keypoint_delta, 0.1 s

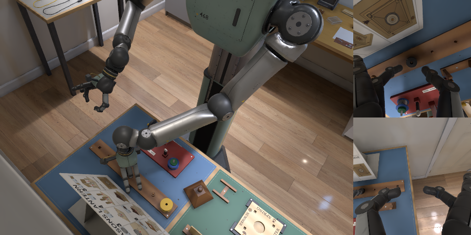R -275 855 684, -49 71 -50, -71 0 70, 43, tips 0 -31 129, 23 102 129, 0 29 130, -23 102 129. L -106 980 473, 0 100 1, -34 -1 94, 41, tips 0 30 145, 23 -101 130, 0 -28 146, -23 -103 129. Base. Camera 1847, 8 79 60, 100 -9 0

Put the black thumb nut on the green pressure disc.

R500500500497501503503500497t500500500i500500500m500500501r500500500 L500500500501500496498500504t500500499i500498499m500500500r500500500 B500500500
